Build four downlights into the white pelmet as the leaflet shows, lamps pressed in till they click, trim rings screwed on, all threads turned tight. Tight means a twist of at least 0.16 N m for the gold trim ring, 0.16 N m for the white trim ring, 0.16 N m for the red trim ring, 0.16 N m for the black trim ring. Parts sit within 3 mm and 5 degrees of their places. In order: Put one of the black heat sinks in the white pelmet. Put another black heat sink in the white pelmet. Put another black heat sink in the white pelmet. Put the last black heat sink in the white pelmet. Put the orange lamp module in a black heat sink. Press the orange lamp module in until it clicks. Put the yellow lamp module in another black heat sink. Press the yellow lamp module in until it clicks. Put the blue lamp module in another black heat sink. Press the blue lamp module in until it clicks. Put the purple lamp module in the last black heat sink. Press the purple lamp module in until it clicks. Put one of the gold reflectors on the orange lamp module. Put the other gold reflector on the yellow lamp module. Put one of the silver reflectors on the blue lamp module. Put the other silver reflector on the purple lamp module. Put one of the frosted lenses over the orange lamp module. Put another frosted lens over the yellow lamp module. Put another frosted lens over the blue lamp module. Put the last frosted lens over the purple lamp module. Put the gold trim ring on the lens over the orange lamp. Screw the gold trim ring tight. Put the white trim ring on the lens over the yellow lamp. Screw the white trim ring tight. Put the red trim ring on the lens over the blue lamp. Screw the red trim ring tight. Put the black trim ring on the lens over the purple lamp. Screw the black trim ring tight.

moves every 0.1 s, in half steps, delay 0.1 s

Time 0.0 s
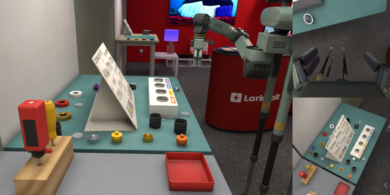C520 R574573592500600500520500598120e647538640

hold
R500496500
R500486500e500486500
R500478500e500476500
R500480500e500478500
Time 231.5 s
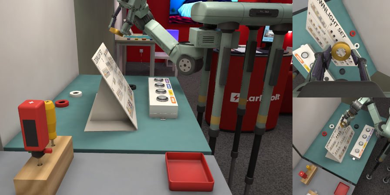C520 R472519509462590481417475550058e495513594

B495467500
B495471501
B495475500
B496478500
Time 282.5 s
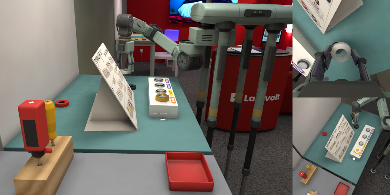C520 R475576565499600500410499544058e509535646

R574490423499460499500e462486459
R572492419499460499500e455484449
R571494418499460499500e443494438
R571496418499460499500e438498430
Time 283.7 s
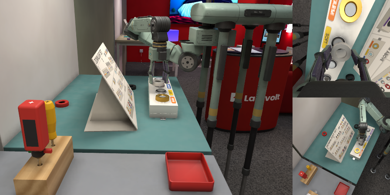C520 R518577516500600501408500461058e482528601

R525506468497484500500e481524447
R512504483497492500500e492510474
R505500493
R502500496500498500500
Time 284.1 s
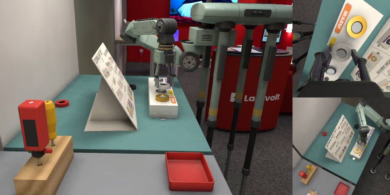C520 R522579510500600500412500453058e478531588

hold
R500500500
hold
hold
R494504511
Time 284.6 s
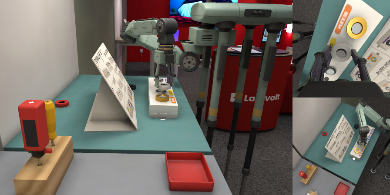C520 R523579510500600500412500452058e478531587

R488510522
R486516526
R486520524
R492520512
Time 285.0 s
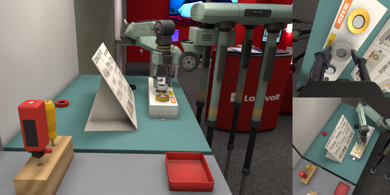C520 R520581514500600499412500452058e478534592

R497516506
R500510500
R500508500
hold
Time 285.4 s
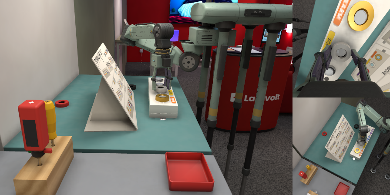C520 R520584515501600500412501452058e477536594

R500502500500500503500
hold
hold
R497502500501544501500
R497502500501586501500e514468515
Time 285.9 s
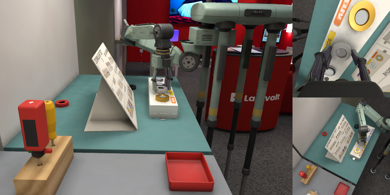C520 R520584515501600500411501454058e477536594

R499502501501608501500e515470513
R499502501500608500500e505492506
R500502503501612501500e497504500
R500502503501610501500e500498500
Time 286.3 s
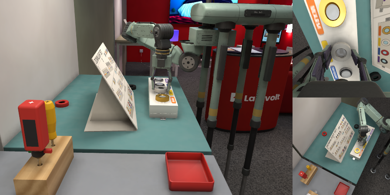C520 R520584515501600500404501527058e479531596

R500502503500606500500e501500501
R500502503501610501500e497504500
R501502504501608501500e500498500
R503502503501610499500e500500500
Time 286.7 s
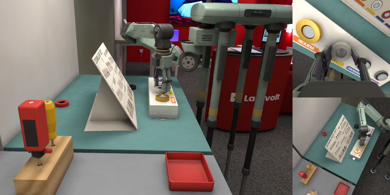C520 R520584515500600499450501587058e479532596

R503502503501610499500e499504499
R503502503501610499500e503496500
R504502502503606500500
R504502502501600499500e510480505
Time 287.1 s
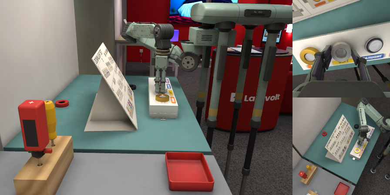C520 R520584515500600499525501597058e479532596

R504502502501566499500e499502499
R504502502501526499500
hold
R504500502501500499500
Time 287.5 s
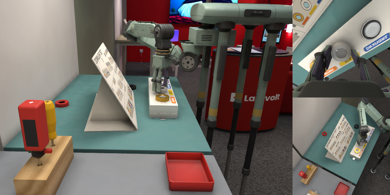C520 R520584515500600500560501580058e480530596

R500500500500500500500
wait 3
R503500500500494500510
R504500502501482499509
R504500502501446499500
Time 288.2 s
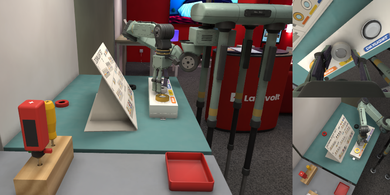C520 R520584515500600500558501581061e480530596

R500500500500408500500
R499502499500390500500
R499502499500384500500e484542480
R501500499500386500500e495514491
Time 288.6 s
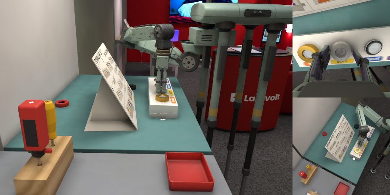C520 R520585515500600500498500600067e476540593

R500500500500384500500e502498496
R500500500500384500500e500498500
R499500499500386500500e500498500
R500500500500386500500e500498500
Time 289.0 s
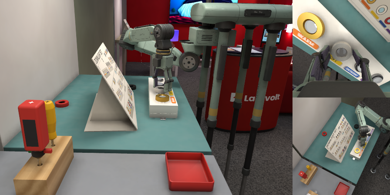C520 R520584515501600500425500566067e475541592

R500500500500382500500e500498500
R500500500500384500500e500498500
R500500500500384500500e500498500
R499500499500386500500e500498503
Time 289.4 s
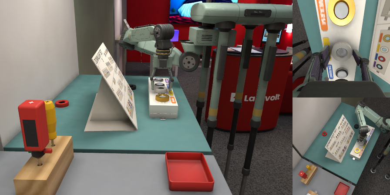C520 R520585515500600500401501490067e475541591

R499500499499384501500e497508497
R500500500500386500500e499504499
R500500500500386500500e501494501
R500500500500384500500e499502501
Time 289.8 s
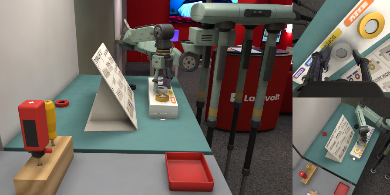C520 R520585515500600500439500420067e475542591

R500500500499382499500e501500499
R500500500499384499500e503496503
R500500500500392500486e500498500
R500500500500418500500e497508497
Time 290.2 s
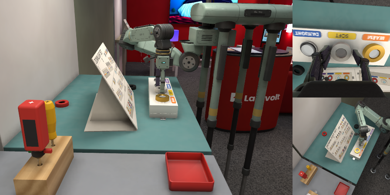C520 R520584515501600500517500402067e475541592

R500500500500452500500e500500500
R500500500500480500500
hold
hold
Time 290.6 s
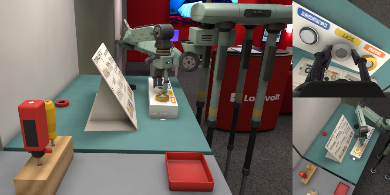C520 R520585515500600500547500412059e475541591

R500500500500500500492
hold
hold
R501500499500546500500e511470515
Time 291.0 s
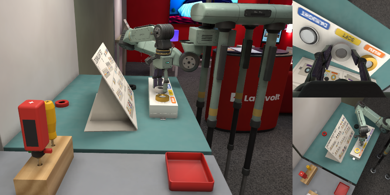C520 R520584515500600500547500412058e475542591

R501500499499592501500
R501500499499616501500
R501500499500614500500e514466515
R500500500499614499500e507488507
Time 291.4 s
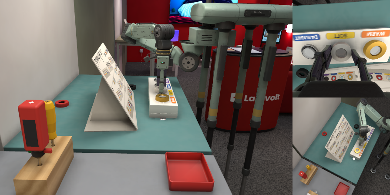C520 R520585515500600500487500401058e479533595

R500500500500616500500e501498501
R501500499500618500500e499502499
R501500499500616500500e494508500
R501500499500616500500e494510497
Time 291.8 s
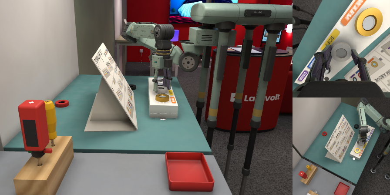C520 R520585515500600500418500443058e479531595

R500500500500616500500e501498501
R500500500500616500500e501498501
R501500499500616500500e499502501
R501500499500616500500e497504500
